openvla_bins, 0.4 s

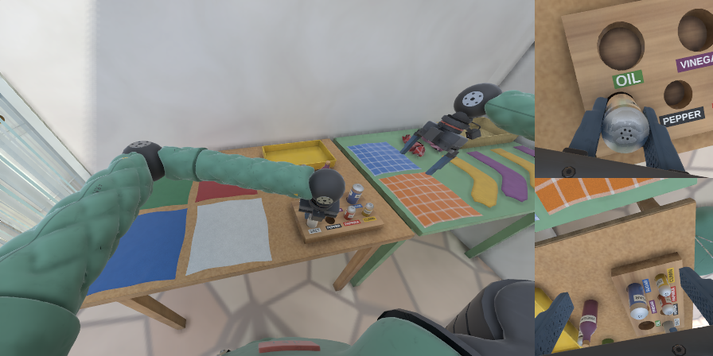R 521 -61 622, -29 74 61, 15 67 -73, 110. L 161 133 617, 7 54 84, 97 15 -18, 35. Base. Head -12 42. Camera 591, 0 -74 -68

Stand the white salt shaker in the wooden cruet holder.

128 128 128 128 128 128 255 128 132 132 128 128 128 70 128 128 128 128 128
